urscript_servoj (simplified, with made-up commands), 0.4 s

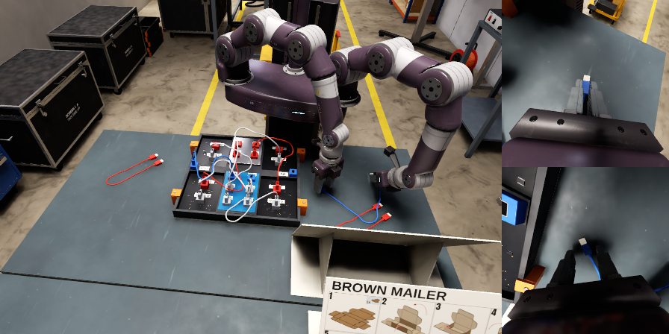R joints -65 52 27 76 0 25 14, 241 207 34, 0 0 -100, -78 62 0, 41. L joints 50 60 17 101 -19 47 0, 148 376 45, -61 -36 -71, -51 86 1, 14. Torso joints 770. Base. Camera 1031 226 837, -68 -25 -69, -34 94 0
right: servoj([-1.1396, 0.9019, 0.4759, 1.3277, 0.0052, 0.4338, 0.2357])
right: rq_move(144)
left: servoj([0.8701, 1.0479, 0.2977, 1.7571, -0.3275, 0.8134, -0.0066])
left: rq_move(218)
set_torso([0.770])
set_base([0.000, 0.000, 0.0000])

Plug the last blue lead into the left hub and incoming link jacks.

right: servoj([-1.1472, 0.9097, 0.4804, 1.3247, 0.0062, 0.4277, 0.0494])
left: rq_move(255)
set_base([0.000, 0.000, -0.0003])
